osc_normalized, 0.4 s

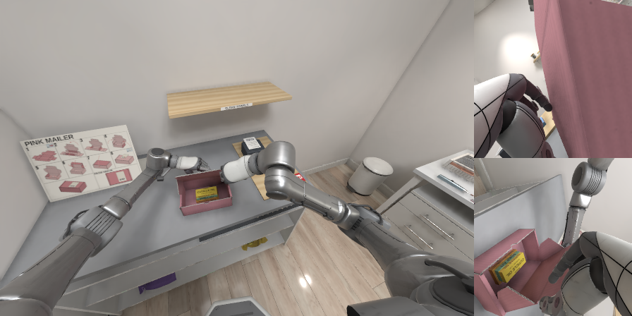R 536 -36 234, 69 10 -71, -22 97 -7, 11, tips 15 31 134, 17 71 135, 7 47 80, -11 44 71. L 669 81 91, 7 -54 -84, 19 83 -52, 55, tips 11 -2 134, 16 -100 135, 7 -47 80, -11 -44 71. Base. Head -7 42. Camera 139 -10 682, 73 -9 -68, -12 -99 0

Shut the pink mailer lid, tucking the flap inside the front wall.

[-0.039, 0.509, 0.102, -0.105, 0.032, 0.085, 0.78, 0.000, 0.000, 0.000, 0.000, 0.000, 0.000, 0.000, 0.000, 0.000, 0.000, 0.000, 0.000, 0.001, 0.003, -0.001, 0.000, 0.000, 0.000, -0.06, 0.000, 0.000, 0.000, 0.000, 0.000, 0.000, 0.000, 0.000, 0.000, 0.000, 0.000, 0.000, 0.000, 0.000, 0.000, 0.000, 0.000]
